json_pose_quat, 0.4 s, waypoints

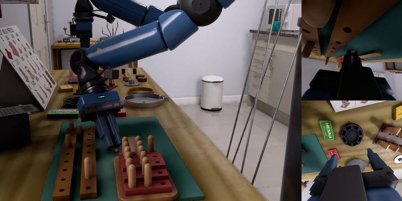R 582 -261 166, 0 0 -100, 0 -100 0, 94. L 527 164 28, -25 62 -74, -93 -37 0, 11. Base. Camera 569 869 316, -18 -95 -26, -98 18 0
{"right": {"position": [0.582, -0.261, 0.166], "rotation": [0.000, -1.000, 0.000, 0.000], "gripper": 0.094}, "left": {"position": [0.527, 0.164, 0.028], "rotation": [0.201, -0.772, 0.525, 0.297], "gripper": 0.011}, "base": [0.000, 0.000, 0.000]}

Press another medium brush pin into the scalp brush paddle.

{"right": {"position": [0.583, -0.261, 0.166]}, "left": {"position": [0.530, 0.165, 0.046], "rotation": [0.197, -0.772, 0.527, 0.295], "gripper": 0.000}}
